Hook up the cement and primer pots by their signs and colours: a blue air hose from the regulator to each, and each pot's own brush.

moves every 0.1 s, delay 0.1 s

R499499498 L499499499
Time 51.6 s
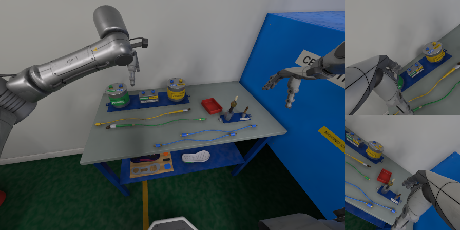C546 R605581357500600500485500599104t509490633i525612635m507613635r489613631e624484260 L457573381500600500515500401104t509510633i525388635m506387635r489387631e390553309

B502504501
B508514503
B516526505
B523537508
B528545510
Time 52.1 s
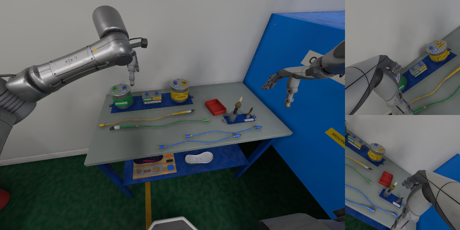C546 R604581358499600500485500599104t509490633i525612635m507613635r489613631e623484260 L456573381499600500515500401104t509510633i525388635m506387635r489387631e390554309

B530548510
B528547510
B525541509
B520532507
L504497496 B513520504
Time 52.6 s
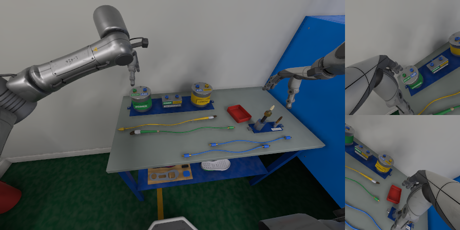C546 R606581357500600499485501599104t509490633i525612635m507613635r489613631e627484258 L458574380500600500515500401104t509510633i525388635m506387635r489387631e394553308

B505508502
hold
hold
hold
hold
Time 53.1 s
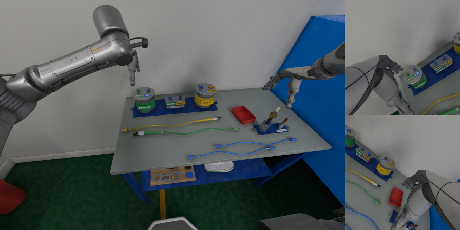C546 R605581357500600500485500599104t509490633i525612635m507613635r489613631e623484260 L457573380500600500515500401104t509510633i525388635m506387635r489387631e390553309

R496498501
hold
hold
hold
hold
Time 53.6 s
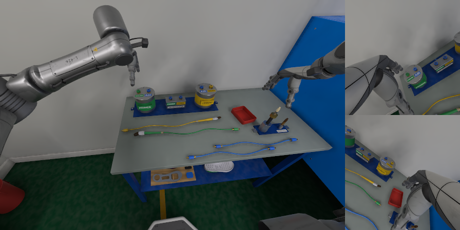C546 R606581357500600500485500599104t509490633i525612635m507613635r489613631e624484260 L458573380500600500515500401104t509510633i525388635m506387635r489387631e391553309

hold
Ri498500500m499491500r500498500
Ri496500500m498468493r499474500
Ri493500500m499444471r499442481
Ri494500500m501451453r500439454
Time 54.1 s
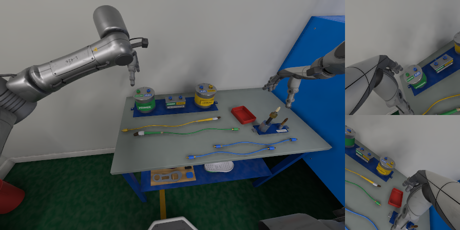C546 R606581357500600500485500599094t509490633i522612635m504588631r488594632e624484260 L457573381500600500515500401104t509510633i525388635m506387635r489387631e391553309

Rm503472456r501463445
Rm502492476r501489463
Rm500498491
Rr501500495
hold
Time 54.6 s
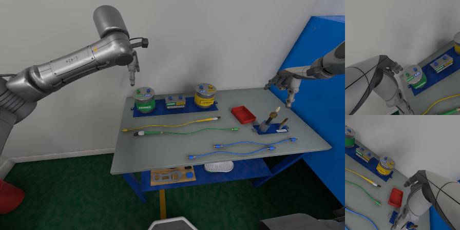C546 R605581357500600500485500599074t509490633i517612634m507547581r489543573e624484260 L457573381500600500515500401104t509510633i525388635m506387635r489387631e390553309

hold
R500499498
R502500499502501502500
R505503499505502504500
R507506499508503506500
R508511499509505507500
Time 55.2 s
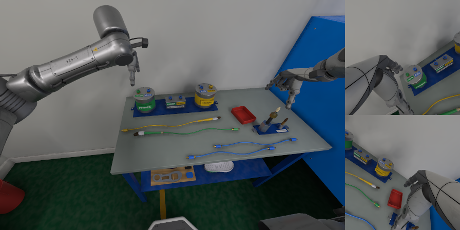C546 R607582358496600505487495599074t509490633i517612634m506547580r489543571e627487258 L458573381500600500515500401104t509510633i525388635m506387635r489387631e391553309

R506518500510506508500
R501525501510507509500
R494533501508507509500e530546499
R486540500505507508500e529553505
R476547498501506506500e524556514
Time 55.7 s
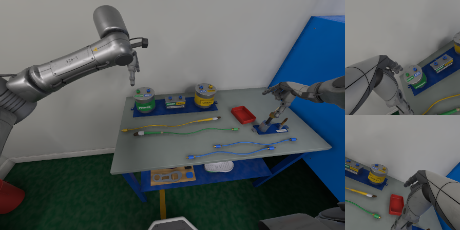C546 R607596360481596522502478598074t509490633i517612634m506547580r489543571e642506254 L457573381500600500515500401104t509510633i525388635m506387635r489387631e390553309

R464550497498503504500e518557524
R454551493495500501500e512554531
R449547489493497498500e504548537
R447540486491495496500e498539540
R451534482491493495500e493534538
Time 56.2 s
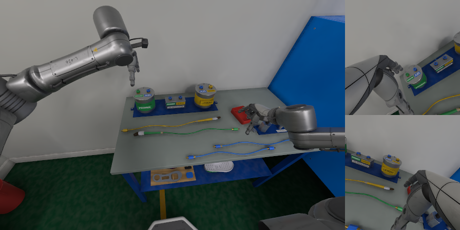C546 R584623357478596514503486599074t509490633i517612634m506547580r489543571e651534267 L457574381500600500515500401104t509510633i525388635m506387635r489387631e390554309

R458527481492492494500e492525534
R467520482493492494500e491518529
R476513486495494495500e491511524
R486507491497496497500e494506515
R494501496e497504506
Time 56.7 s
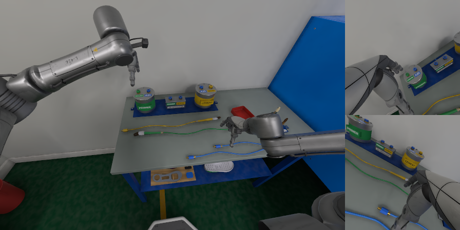C546 R567636347487599500490499600074t509490633i517612634m506547580r489543571e647546283 L457574380500600500515500401104t509510633i525388635m506387635r489387631e391554309

Re499501502
hold
hold
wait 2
R499499498
hold
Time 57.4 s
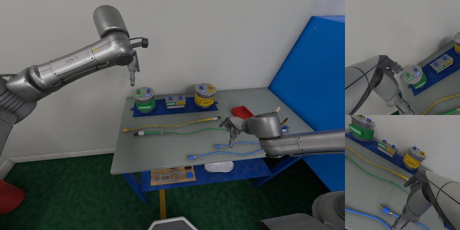C546 R566636347487599499489500599074t509490633i517612634m506547580r489543571e646546284 L457573380500600500515500401104t509510633i525388635m506387635r489387631e391553309

R499498498
hold
hold
R499499499
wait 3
R499503499t501505501i500492501
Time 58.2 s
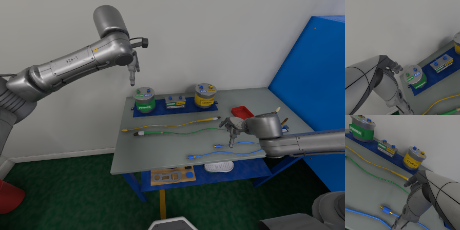C546 R566635347487599499489500599074t509490633i517612634m506547580r489543571e646546284 L457573380500600500515500401104t509510633i525388635m506387635r489387631e391553309

R499508499t501509501i499489501
R499515499499500500500t502511501i500488501
R499521499t502510500i500490499
R499523499t502509499i500489496
R499522498t502509495i500490492
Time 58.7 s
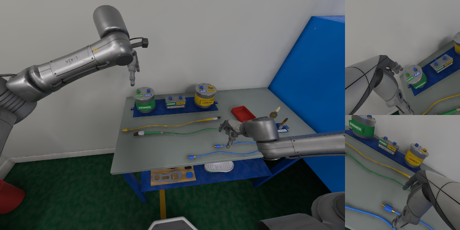C546 R566642347487599498489501599054t511502634i517597635m506547580r489543571e646551286 L457573381500600500515500401104t509510633i525388635m506387635r489387631e391553309

R499517498t502509492i500490490
R499511499t503509490i500496495
R499504499t502506494i500496496
Rt501503496i500497498
Rt501502498
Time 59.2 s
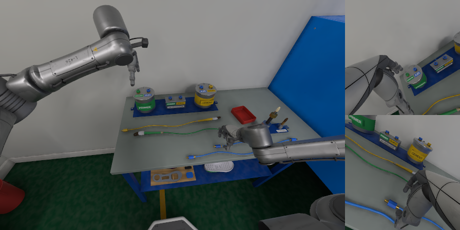C546 R566650347487599498489501599032t514517624i517583625m506547580r489543571e645557287 L457573380500600500515500401104t509510633i525388635m506387635r489387631e390553309

hold
Rt501503500
R499500499t500507501i501491498m500500499r500501499
R498504497t500502500i500497500m500499500r500501500
R496510495t500502500i500496501
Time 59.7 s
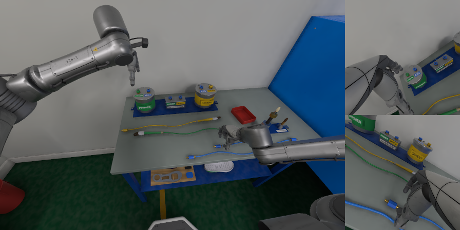C546 R566650347487599498489501599026t515522622i517578623m506547580r489543571e645557287 L457573380500600500515500401104t509510633i525388635m506387635r489387631e391553309

R494515494501499500500t500502499i500497501m500500501r500500501
R493517495t501504500i501496500
R494515496t501504500i501495500
R495510497t501504500i501495500
R497504498t501504500i500495500
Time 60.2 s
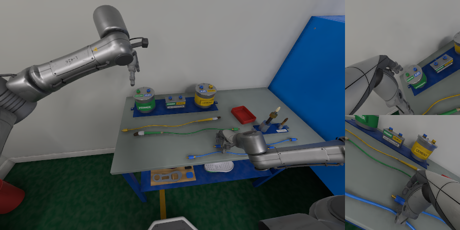C546 R563658345487599499488500599017t516526622i518572623m506547581r489544571e644565288 L457573380500600500515500401104t509510633i525388635m506387635r489387631e391553309

R499500499t501504500i500495500
Rt501504500i500495500
Rt501504500i501495500
Rt501504500i501495500
Rt501504500i501495500
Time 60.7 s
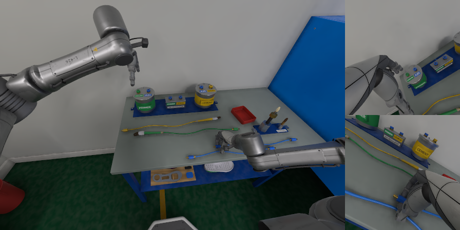C546 R563660344487599499488500599008t517532622i519565624m507547581r489544571e643566288 L457573381500600500515500401104t509510633i525388635m506387635r489387631e391553309

Rt501508498i501492496m500500499r500500499
Rt502524491i504477486m500500497r500500497
Rt505537481i508466473m500500496
Rt505540478i508465471r500500497
Rt505539478m500500497r500500497
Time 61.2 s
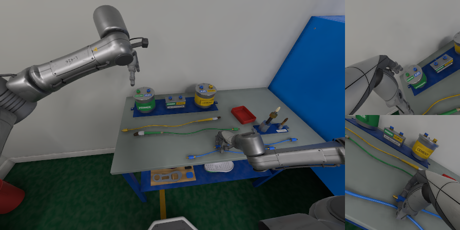C546 R563660344487599499488500599003t517535622i520561623m507547578r489544569e643566288 L457573381500600500515500401104t509510633i525388635m506387635r489387631e391553309

Rt505538479m500500497r500500497
Rt505537479m500500497r500500497
Rt505536479m500500497r500501497
R499495499501499500500t505536479m500500497r500501497e499494504
R499489499502498499500t505536479m500500497r500501497e500492502
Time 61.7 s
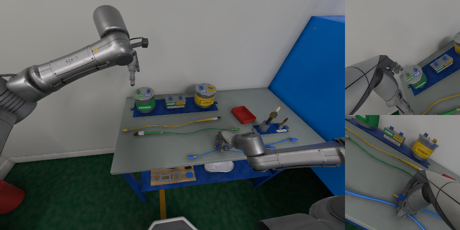C546 R563660344487599499488500599002t518538621i519564623m507547573r489544564e643566288 L457573380500600500515500401104t509510633i525388635m506387635r489387631e391553309

R496480499503497497500t505536479i509462471m500500497e501491501
R492473498505496496500t505536479m500501497r500501498e500489503
R481473499505496497500t505535479
R468477501503497497500t504535479m500501499r500501499
R456484502t504535479
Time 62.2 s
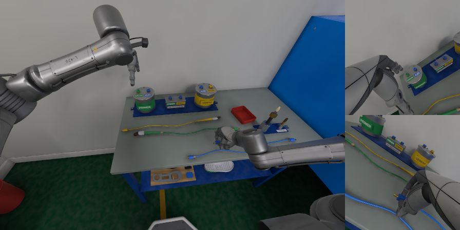C546 R559649345491599505483494598002t518539621i519565623m507548568r489546560e643561290 L457573380500600500515500401104t509510633i525388635m506387635r489387631e390553309

R448490503t504535479e471522539
R444493504t504535479e463524543
R443492503t504535479e459524542
R443492502t504535479e455522540
R443492503t504535479e451519538
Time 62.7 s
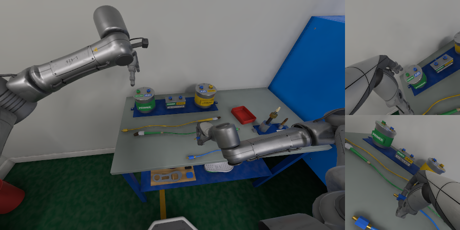C546 R532644346492600505481493598002t518539621i519565623m507548568r489546560e626573309 L458573380500600500515500401104t509510633i525388635m506387635r489387631e391553309

R443492503t504535479e448516535
R444492503t504535479e447513531
R444492504501499500500t504535479e445509528
R444492504502498499500t504535479e444506525
R444491505504497498500t504535479e443503521
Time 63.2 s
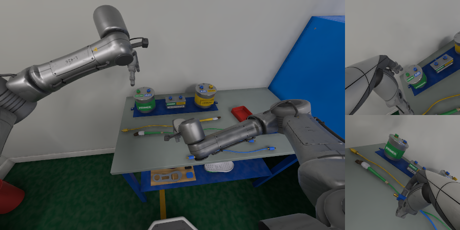C546 R501640348493600505481493598002t518539621i519565623m507548568r489546560e598581327 L458573380500600500515500401104t509510633i525388635m506387635r489387631e391553309

R444491508506496496500t504535479e442500518
R445491509507494495500t504535479e442496515
R445491510508492494500t504535479e443492512
R446491511509492494500t504535479e443490508
R446490511509492494500t504535479e444490504
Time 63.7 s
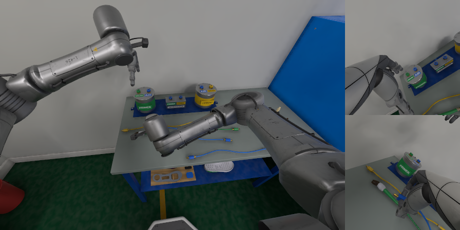C546 R471636353500599515471485595002t518539621i519565623m507548568r489546560e566579336 L458573380500600500515500401104t509510633i525388635m506387635r489387631e391553309

R449490515510491493500t504535479e448488501
R452490520511490492500t504535479e453484499
R458489526513488491500t504535479e460481498
R466488533514487490500t504535479e467482497
R481488538515486490500t504535479e482484499
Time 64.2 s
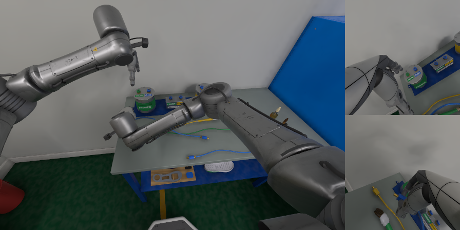C546 R444631363511593535452474584002t518539621i519565623m507548568r489546560e538571336 L458573380500600500515500401104t509510633i525388635m506387635r489387631e391553309

R497490540516485490500t504535479e497483503
R516492541516485489500t504535479
R531494541516486488500t504535479
R540496539516486489500t504535479
R544498535515485489500t504535479e540490507
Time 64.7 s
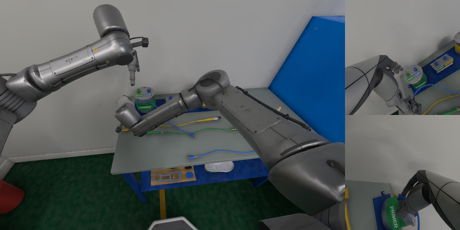C546 R446625388516573566424466556002t518539621i519565623m507548568r489546560e542561339 L458573380500600500515500401104t509510633i525388635m506387635r489387631e392553309

R548499531515485488500t504535479e540490506
R550499528515486488500t504535479e541493504
R552501526515486488500t504535479e544496501
R552500526515486488500t504535479e541496499
R553501526515486488500t504535479e539497497
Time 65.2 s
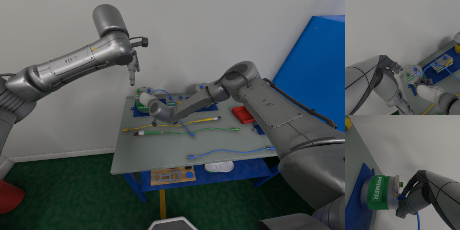C546 R471624405508547588406474523002t518539621i519565623m507548568r489546560e564556341 L458573380500600500515500401104t509510633i525388635m506387635r489387631e391553308

R552501526514486488500t504535479e536500496
R546502526514487489500t504535479e529502495
R538504527513488490500t504535479
R525507527511490491500t504535479
R513508526509492492500t504535479i509462470
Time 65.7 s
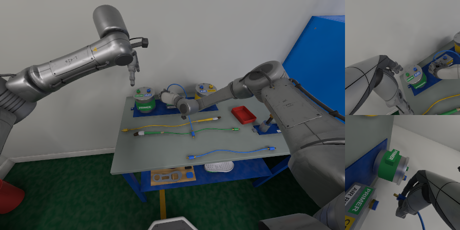C546 R492624419494524597401489497002t518539621i519565623m507548568r489546560e577556339 L458573380500600500515500401104t509510633i525388635m506387635r489387631e391553308

R504507520506494494500t504535479
R499504513504496496500t504535479
R499501506502498498500t504535480
Rt504535480i509461471
Rt504534480
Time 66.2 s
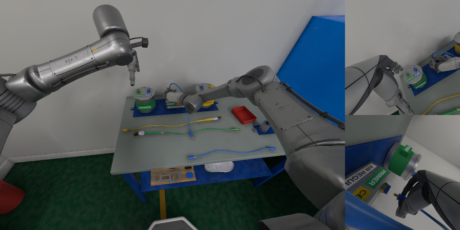C546 R495628430486513598401500486002t518539621i519565623m507548568r489546560e572560339 L458573380500600500515500401104t509510633i525388635m506387635r489387631e391553308

Rt504534480
Rt504534480
Rt504534480
Rt504534480
Rt504534480
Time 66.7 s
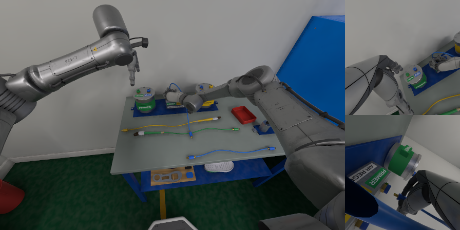C546 R495628430486514598401500486002t518539621i519565623m507548568r489546560e572560339 L458573380500600500515500401104t509510633i525388635m506387635r489387631e391553308

R500499498t504534480
R500500498t504534480
R501502496t504534480
R501505495500500501500t504534480
R502506495501500502500t504534480
